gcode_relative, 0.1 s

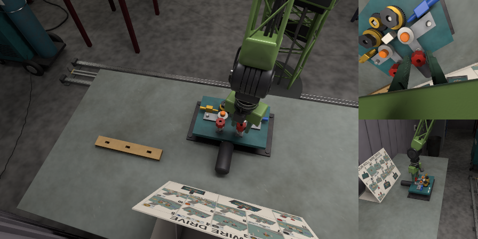R 812 248 949, 0 0 -100, -13 99 0, 38. Base. Camera 1200 421 1648, -34 -42 -84, -67 73 -10

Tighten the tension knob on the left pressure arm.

G91 G1 X0.0 Y0.0 Z0.0 A0.0 B0.0 C-0.2 S37.7
